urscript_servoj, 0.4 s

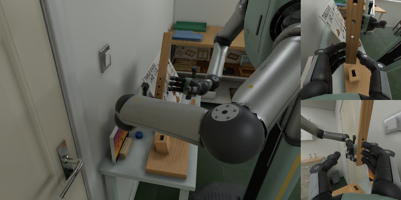R joints 15 48 -86 112 41 38 127, 362 -2 277, 45 78 44, 88 -47 -5, 54, tips 0 -36 145, 23 35 147, 0 35 147, -23 35 147. L joints 64 55 -87 97 -43 44 124, 446 91 236, -26 -88 -39, -96 27 4, 24, tips 0 23 144, 23 -20 146, 0 -19 146, -23 -19 146. Torso joints 857. Base. Camera 372 807 727, 11 -83 -54, -99 -14 0
servoj([0.2665, 0.8368, -1.5083, 1.9461, 0.7235, 0.6545, 2.2245]) # right
rq_move(146) # right
set_thumb([0.000, -0.036, 0.145]) # right
set_index([0.023, 0.035, 0.147]) # right
set_middle([0.000, 0.035, 0.147]) # right
set_ring([-0.023, 0.035, 0.147]) # right
servoj([1.1225, 0.9585, -1.5112, 1.6992, -0.7572, 0.7738, 2.1671]) # left
rq_move(206) # left
set_thumb([0.000, 0.023, 0.144]) # left
set_index([0.023, -0.020, 0.146]) # left
set_middle([0.000, -0.019, 0.146]) # left
set_ring([-0.023, -0.019, 0.146]) # left
set_torso([0.857])
set_base([0.000, 0.000, 0.0000])

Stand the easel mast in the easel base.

servoj([0.2650, 0.8349, -1.5089, 1.9446, 0.7243, 0.6560, 2.2228]) # right
set_thumb([0.000, -0.037, 0.145]) # right
servoj([1.1702, 0.9197, -1.6416, 1.5905, -0.8604, 0.9207, 1.9128]) # left
rq_move(236) # left
set_thumb([0.000, 0.001, 0.135]) # left
set_index([0.023, -0.008, 0.142]) # left
set_middle([0.000, -0.008, 0.142]) # left
set_ring([-0.023, -0.008, 0.142]) # left
set_base([0.000, 0.000, 0.0001])
